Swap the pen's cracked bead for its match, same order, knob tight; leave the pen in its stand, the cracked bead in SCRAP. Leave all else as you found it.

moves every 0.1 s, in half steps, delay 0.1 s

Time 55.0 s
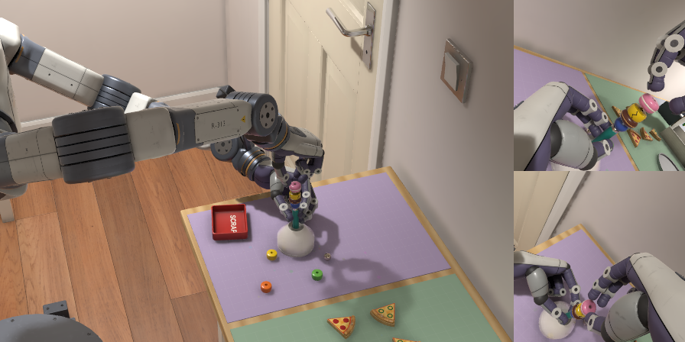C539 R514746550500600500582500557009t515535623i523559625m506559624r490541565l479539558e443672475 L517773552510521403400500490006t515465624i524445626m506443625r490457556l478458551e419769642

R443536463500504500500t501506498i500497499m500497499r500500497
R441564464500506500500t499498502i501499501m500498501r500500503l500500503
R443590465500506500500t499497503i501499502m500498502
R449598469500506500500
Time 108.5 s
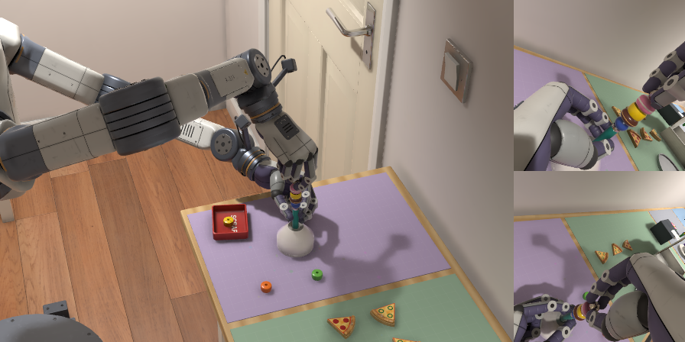C539 R516750551501600500570500429006t514535624i525556626m506556625r490543556l478542551e458676497 L517773552510521403400500490006t516465625i525445626m506444625r490457556l478458551e420768642

R499502496499534502500
hold
hold
R498500501500498500500m500496498
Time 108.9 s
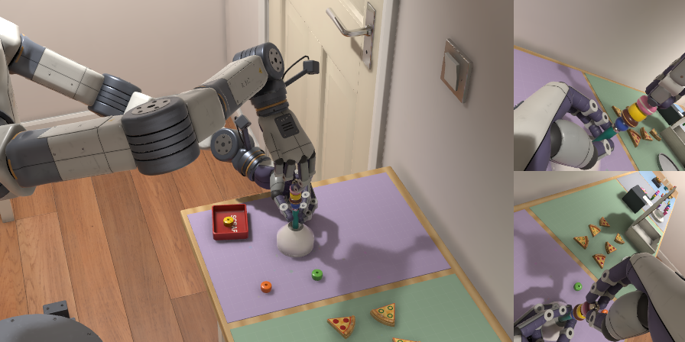C539 R516750550500600500552500414006t514535624i525556625m506556625r490543556l478542551e464686500 L517773552510521403400500490006t516465625i525445626m506444625r490457556l478458551e420768642

R501500502500494500500t501505498i499497499m500498499
R500498500500482500500t500499500i500501500m500501500e493488490
R500498500500446500500t500498500i500502500m500502500
R499498498500406500500t500496500i500504500m500505500
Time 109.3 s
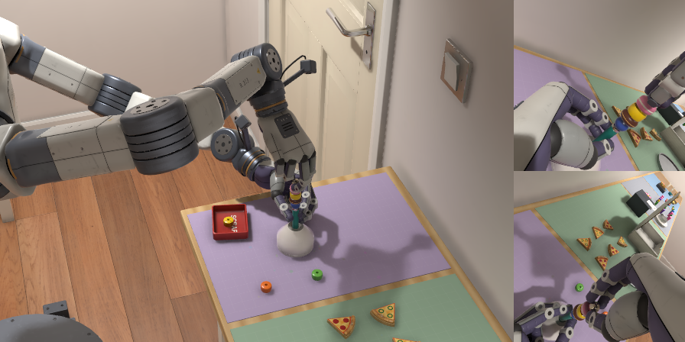C539 R516750550500600500558500419009t514533624i525557626m506557625r490543556l478542551e464686500 L517773552510521403400500490006t516465625i525445626m506444625r490457556l478458551e420768642

R499500498500380500500t500493500i500509500m500508500r500499502l500499501e457492400
R499500498502374499500i499507500r500499503l500499503e450498396
R500500500502374499500t501498500r500498507e446498406
R498502501500376500500t501501500m500501500r500499506l501499505e449496421
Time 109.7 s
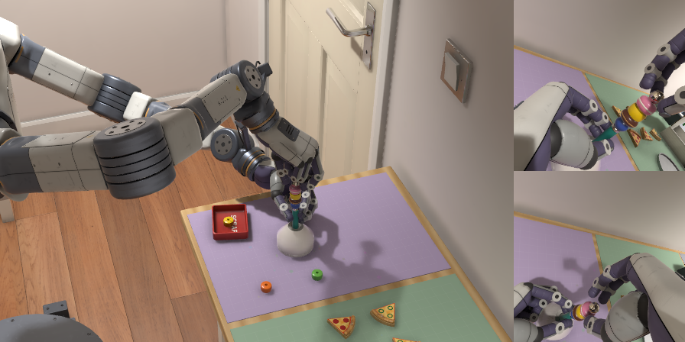C539 R516750550500600500598500480023t514527624i524565626m506565625r490541558l478541553e457684484 L517773552510521403400500490006t516465625i525445626m506444625r490457556l478458551e420768642

R500500500500386500500e457488446
R500498500502400499500t500501500r500500502l500500503
R502498499502412499500r500500502l500500502
R502500499502414499500r500500502
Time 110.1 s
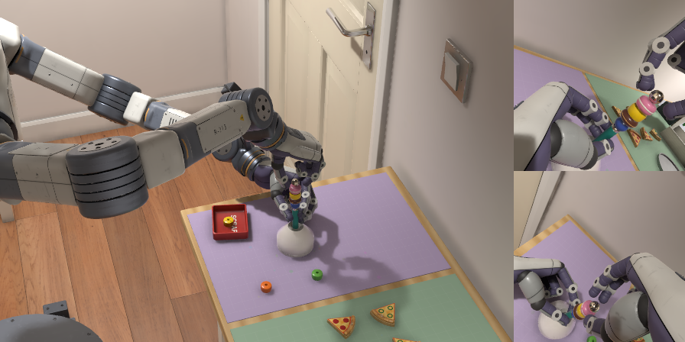C539 R516750551500600499587501550022t515528624i524565626m506565625r490540564l478540557e449683473 L517773552510521403400500490006t516465625i525445626m506444625r490457556l478458551e420768642

R501502498502416499500r500500502l500500501
R501500498502414499500l500500501
R500500500500408500500
R500500500500402500500l501499501
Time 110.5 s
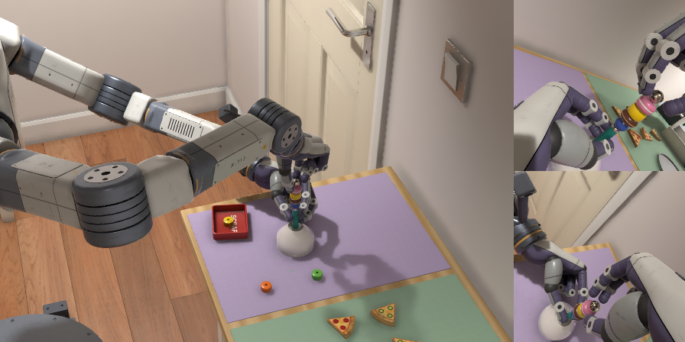C539 R516750550500600500548500588022t515529624i524565626m506565625r490540566l478540559e450692469 L517773552510521403400500490006t516465625i525445626m506444625r490457556l478458551e420768642

R501502502500394500500e544514556
R500502500500386500500e550488583
R501500502500380500500e553468612
R499500502500376500500e551466635
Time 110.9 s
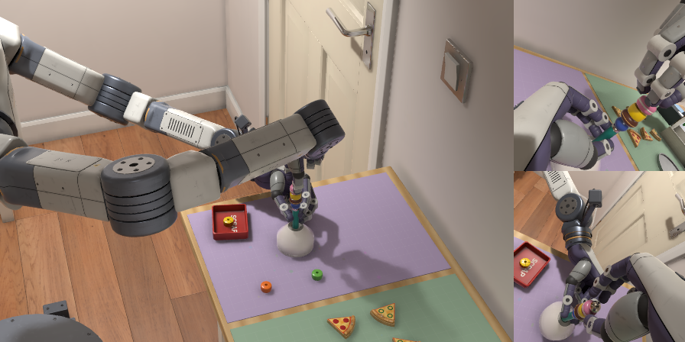C539 R516750550500600499480500598022t515529624i524565626m506565625r490540566l479539560e458696478 L517773551510521403400500490006t516465625i525445626m506444625r490457556l478458551e420768642

R501498502500400500500e539474622
R501498502500442500500
hold
R499500496500496500500
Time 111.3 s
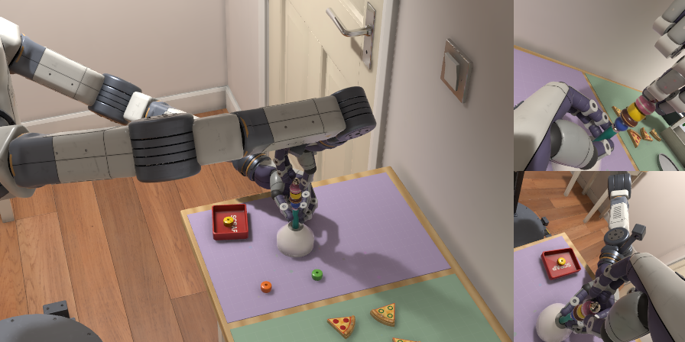C539 R516750551500600500432500573022t515529624i524565626m506565625r490540566l479539560e465691499 L517773552510521403400500490006t516465625i525445626m506444625r490457556l478458551e420768642

hold
R500500500
hold
hold
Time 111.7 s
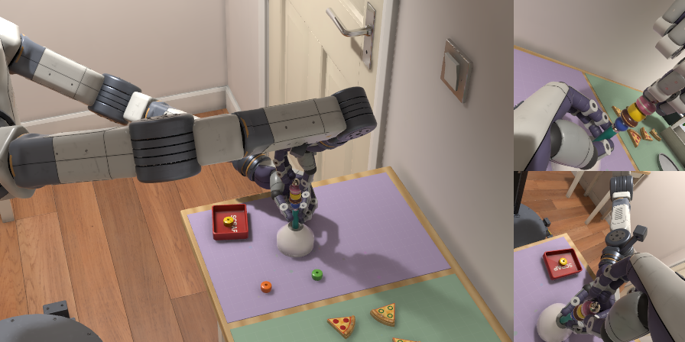C539 R516750550500600500431500573022t515529624i524565626m506565625r490540566l479539560e465691499 L517773552510521403400500490006t516465625i525445626m506444625r490457556l478458551e420768642

hold
R498502499
hold
hold
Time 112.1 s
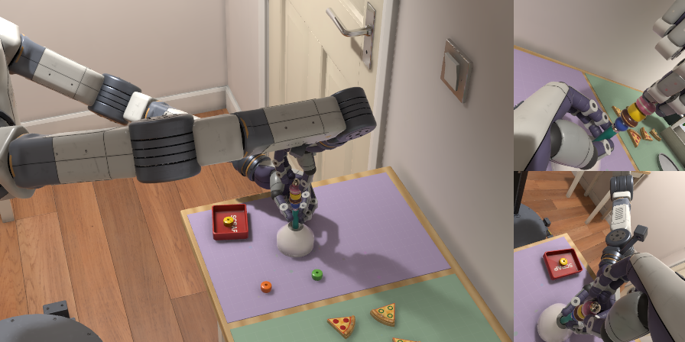C539 R516750550500600500431500573022t515529624i524565626m506565625r490540566l479539560e465691499 L517773552510521403400500490006t516465625i525445626m506444625r490457556l478458551e420768642

hold
R502498501500504500500t500505500i500494500m500495500
R502498501500506500500
R502498501500512500500t500505500i500494500m500495500
R500500500500522500500t500505500i500494500m500495500
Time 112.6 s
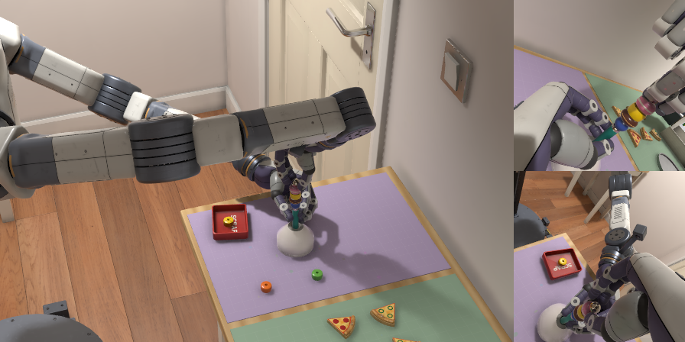C539 R516750550500600500433500574014t515532624i524561626m506562625r490540566l479539560e465691498 L517773552510521403400500490006t516465625i525445626m506444625r490457556l478458551e420768642

R500500500500556500500t500504500i500494500m500495500e476490440
R500500500500592500500t500500499i500493500m500495500
R499500498500618500500t501504499i499497499m500499499
R498500499500626500500t502510497i499497498m500498498r500500498l500501498
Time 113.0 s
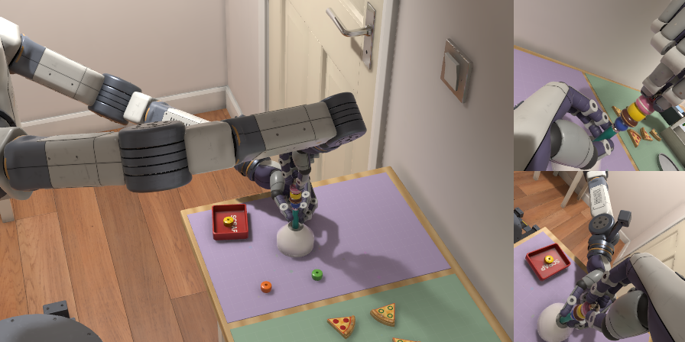C539 R516750551500600500460500592008t514534625i524556627m506557626r490540566l479539560e461689489 L517773552510521403400500490006t516465625i525445626m506444625r490457556l478458551e420768642

R498500501500628500500t502515495i498497497m500497497r500500497l500500497
R499500502501622498500t502513496i499495498m500496498e438400494
R499498502501596498500i498493498m499494498r500500497l501500497
R498498501501570498500i498492497r500500497 Lt502482494m499507496
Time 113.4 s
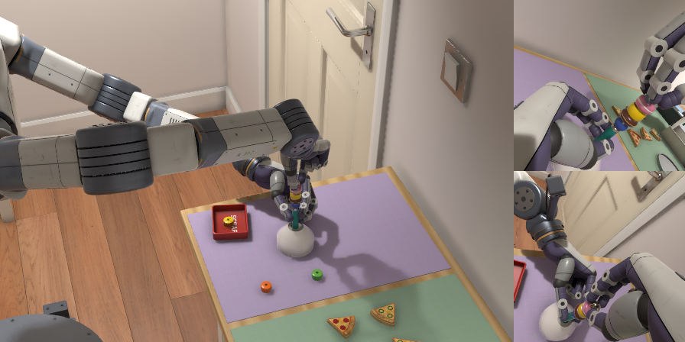C539 R516750550499600499539501592006t515536624i524557626m507558625r490540563l479539557e449676479 L517773552510521403400500490006t516465625i525445626m506444625r490457556l478458551e420768642

R500500500500552500500l501501498
R503500497500546500500r500500497l500500498e479442556
R502498499498546501500t502508498i499495498m500496498l500500498e486464536
R498500501500546500500r499500497l500500498e491486513
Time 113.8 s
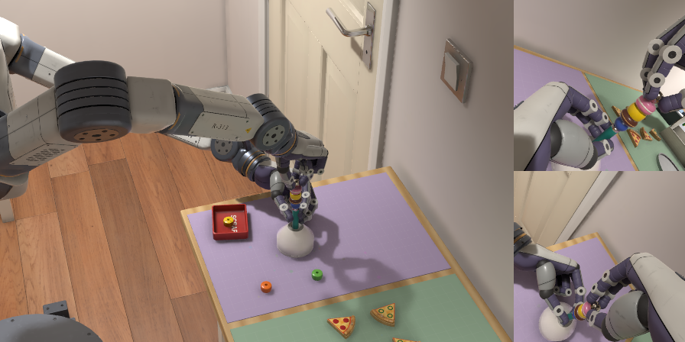C539 R516750550500600500574500567006t515536624i524556625m506557625r491540560l479540554e443660490 L517773551510521403400500490006t515465625i525445626m506444625r490457556l478458551e420768642

R498500501500548500500r499501498l500501498e497496503
R500500500500548500500e501500502
R502498501500548500500e504502505
R502500501500548500500r500501499l500501499e508504506
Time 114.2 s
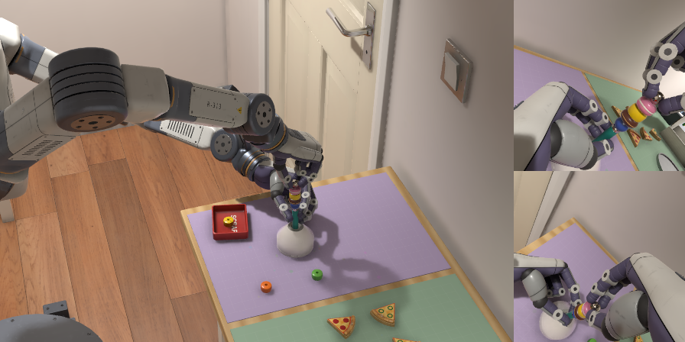C539 R516750550499600500589501545007t515535624i524556625m506557625r490541558l479540552e443660490 L517773551510521403400500490006t515465625i525445626m506444625r490457556l478458551e420768642

R500500500500560500500e513508509
R500500500500582500500e527520515
R502500501500604500500e544538522
R502500501500618500500t501510497r500501499e561560530
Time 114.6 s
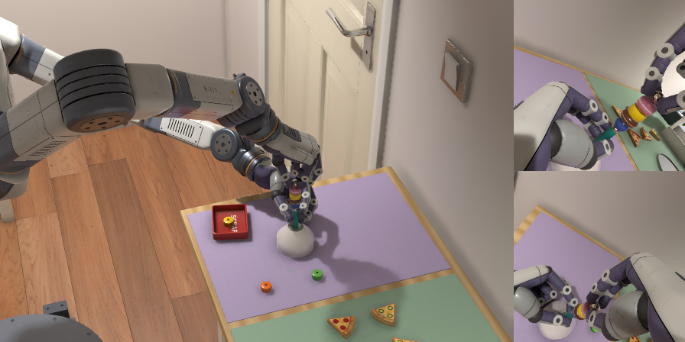C539 R516750550499600500600501507007t515535624i524556625m506557625r490542557l478541551e445662492 L517773551510521403400500490006t515465625i525445626m506444625r490457556l478458551e420768642

R502500501500622500500t502512496i499494498m500496498e575584534
R500500500500622500500m500495498r500501499e579606534
R500500500500612500500e575620534
R499500498498572501500i498493498e549588523
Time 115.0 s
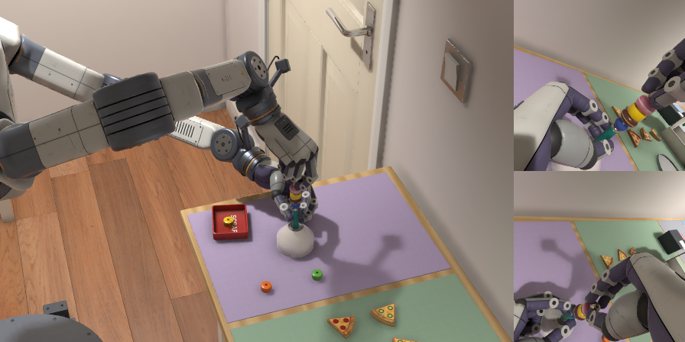C539 R516750551501600501570500428006t515536624i524556626m506557625r490543556l478541551e461682499 L517773552510521403400500490006t515465625i525445626m506444625r490457556l478458551e420768642

R498500499499532502500
Lt501482494m500506497
Rt501509497i499494498
R500500500t501507498i499495498m500497498
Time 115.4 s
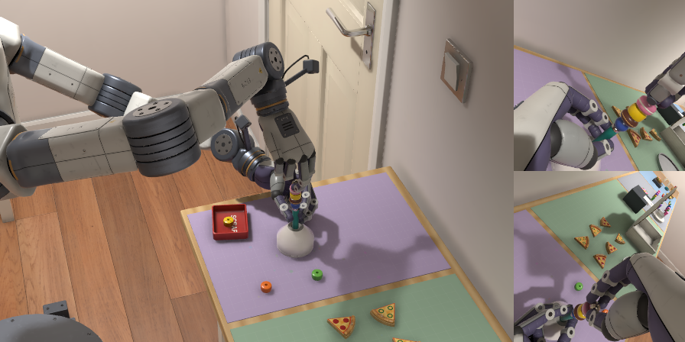C539 R516750550500600500552500414006t515536624i524556626m506557625r490543556l478541551e464687500 L517773551510521403400500490006t515465625i525445626m506444625r490457556l478458551e420768642

R502500499500496500500t501504499i499498499m500498499
R500500500500490500500t500501500i500501500m500501500
R499500498500462500500t500498500i500503500m500503500e484478476
R499500498500422500500t500496500i500504500m500505500
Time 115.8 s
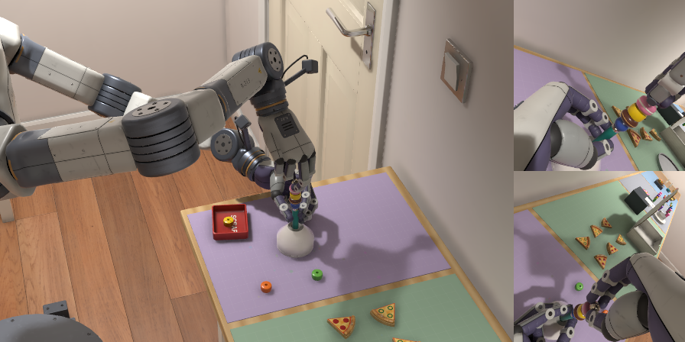C539 R516750551500600500554500416008t515535624i524557626m506558625r490543556l478541551e464687500 L517773551510521403400500490006t515465625i525445626m506443625r490457556l478458551e420768642

R499498498500388500500t500493499i500509499m500507500r500499502l500499501
R499500498500376500500t500493500r500499504l500499503e454498397
R500500500500372500500t500497500i500504500m500502500r500497505l501498506e448494403
R500500500500372500500t500500501r500499506e447496414
